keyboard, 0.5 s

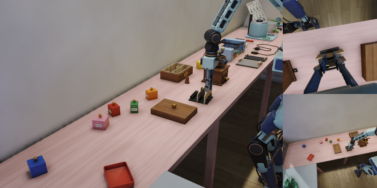R 349 651 1433, 0 100 0, -50 0 -87, 27. Base. Camera 1504, -1 43 90, 100 3 0

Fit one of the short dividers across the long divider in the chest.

> a2 r37 w7 q2 x27
